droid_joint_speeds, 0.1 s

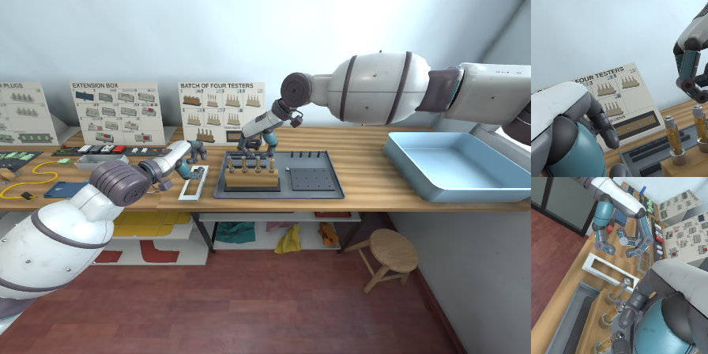R joints 128 35 -102 99 110 -47 -27, 722 27 154, 1 0 -100, 15 99 0, 5, tips 24 40 134, 26 77 135, 9 55 93. L joints 42 51 -14 128 33 -45 43, 703 217 134, 45 -39 -80, -85 7 -51, 10, tips 24 -36 133, 26 -80 135, 9 -54 93. Torso joints 392. Base. Head 0 45. Camera 232 -1 544, 71 0 -71, 0 -100 0

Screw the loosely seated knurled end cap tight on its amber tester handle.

[-0.34, -0.29, 0.44, -0.61, 0.60, -1.07, -1.68, 0.96, 0.000, 0.000, 0.000, 0.000, 0.000, 0.000, 0.000, 0.000, 0.000, 0.01, 0.00, 0.00, 0.00, 0.00, -0.01, 0.00, 0.91, 0.000, 0.000, 0.000, 0.000, 0.000, 0.000, 0.000, 0.000, 0.000, 0.000, 0.000, 0.000, 0.00, 0.00, 0.00]
